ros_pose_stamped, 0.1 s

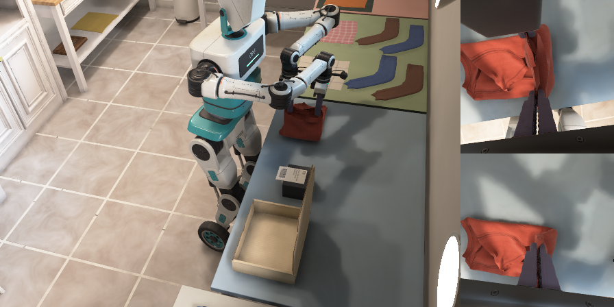R 400 119 134, -3 -7 -100, 23 -97 6, 4. L 280 90 135, 6 -5 -100, 23 -97 7, 4. Base. Camera 955 -1416 1452, -40 60 -69, 86 50 -7
right_pose: {position: {x: 0.4000, y: 0.1190, z: 0.1340}, orientation: {x: 0.993, y: 0.113, z: -0.017, w: 0.034}}
right_gripper: {position: 0.0037}
left_pose: {position: {x: 0.2804, y: 0.0904, z: 0.1346}, orientation: {x: 0.992, y: 0.115, z: 0.027, w: 0.031}}
left_gripper: {position: 0.0042}
base: {forward: 0.0000, left: 0.0000, turn_left: 0.000}

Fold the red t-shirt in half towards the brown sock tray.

right_pose: {position: {x: 0.4009, y: 0.1172, z: 0.1340}, orientation: {x: 0.993, y: 0.113, z: -0.017, w: 0.035}}
right_gripper: {position: 0.0012}
left_pose: {position: {x: 0.2808, y: 0.0895, z: 0.1346}, orientation: {x: 0.993, y: 0.111, z: 0.027, w: 0.031}}
left_gripper: {position: 0.0016}
base: {forward: 0.0000, left: 0.0000, turn_left: 0.009}
